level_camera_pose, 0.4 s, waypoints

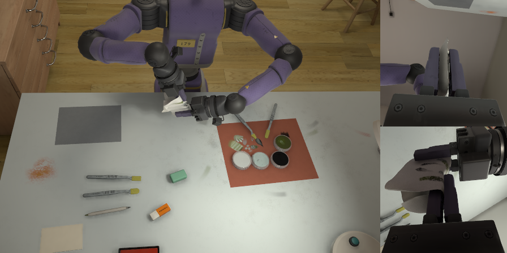R 46 778 618, 42 91 -4, 90 -42 -8, 2. L 45 849 616, -90 42 8, -9 0 -100, 10. Camera 958, 8 83 55, 100 -9 0
R512694404542591496590458492002 L511712404410542508491500400010

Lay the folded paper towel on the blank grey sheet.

R511694404542591496590458492000 L512712404410542509491500400040
